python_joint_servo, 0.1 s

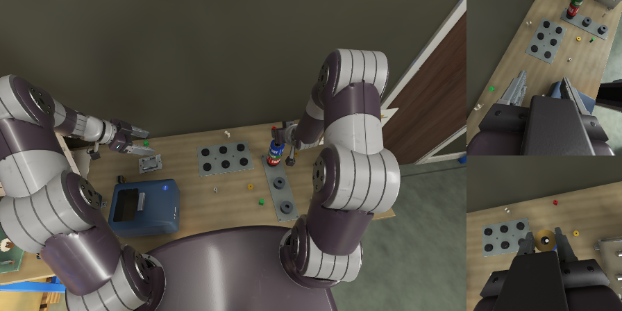R joints 16 26 35 110 -19 -32 5, 501 -274 228, 66 -1 -75, -1 -100 0, 42. L joints 21 42 11 94 -127 -53 42, 500 207 277, 17 -62 -76, -97 -26 0, 69. Torso joints 893. Base. Camera 11 -11 905, 52 -9 -85, -16 -99 0
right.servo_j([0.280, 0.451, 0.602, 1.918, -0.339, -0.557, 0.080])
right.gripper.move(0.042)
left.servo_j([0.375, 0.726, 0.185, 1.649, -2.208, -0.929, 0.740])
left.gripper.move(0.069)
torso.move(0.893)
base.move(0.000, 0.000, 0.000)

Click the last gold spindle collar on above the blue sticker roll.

right.servo_j([0.293, 0.495, 0.641, 1.894, -0.337, -0.653, 0.066])
right.gripper.move(0.030)
